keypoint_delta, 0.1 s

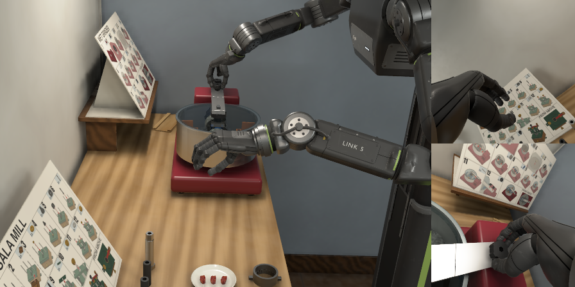R 33 546 1712, 0 100 0, -77 0 64, 25, tips 10 21 104, 20 58 105, 4 57 105, -8 34 48, -18 34 43. L 2 491 997, -57 82 -2, 82 57 2, 22, tips 12 -22 104, 18 -57 106, 3 -57 106, -11 -58 102, -23 -59 92. Base. Camera 795, 2 40 91, 100 -5 0

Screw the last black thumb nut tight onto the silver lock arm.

R497500499511500509491500497t501501500i500503500m500501500r500499501l500500501 L499500500i500500500m500500500l499500500 B500500500
